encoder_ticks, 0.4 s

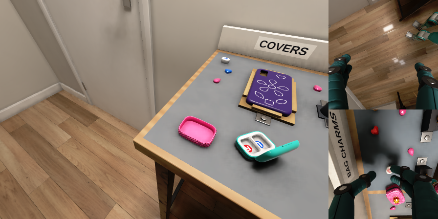R joints 50 106 -67 105 -79 62 50, 335 -523 49, 2 0 -100, -79 61 -1, 28, tips 0 -23 145, 12 22 146, -12 22 146. L joints 75 76 -43 94 -85 109 -118, 456 358 237, 0 0 -100, -90 -43 0, 126, tips 0 75 145, 12 -74 147, -12 -74 147. Torso joints 485. Base. Head -6 45. Camera 189 -8 194, 71 -7 -70, -10 -99 0
2620,3257,1288,3248,1145,2750,2619,28,0,-23,145,12,22,146,-12,22,146,2902,2917,1560,3122,1084,3284,703,126,0,75,145,12,-74,147,-12,-74,147,485,0,0,2048,1982,2557

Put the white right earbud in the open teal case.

2609,3256,1301,3252,1144,2752,2303,29,0,-23,145,12,23,146,-12,23,146,2902,2917,1560,3122,1084,3284,704,126,0,75,145,12,-74,147,-12,-74,147,485,0,0,2048,1983,2556
